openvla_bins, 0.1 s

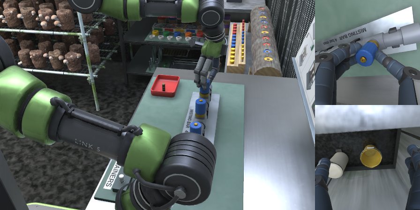R -20 261 548, 4 81 58, 98 9 -19, 126, tips 0 -75 146, 12 74 147, -12 74 147. L 153 -71 952, -16 92 36, 62 -19 76, 22, tips 0 20 145, 12 -18 147, -12 -19 146. Base. Camera 617, -4 -81 -58

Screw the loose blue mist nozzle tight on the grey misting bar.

128 128 128 128 128 128 255 128 128 128 128 128 128 128 128 128 129 128 128 129 149 143 14 128 128 128 128 128 128 128 128 128 128 128 128
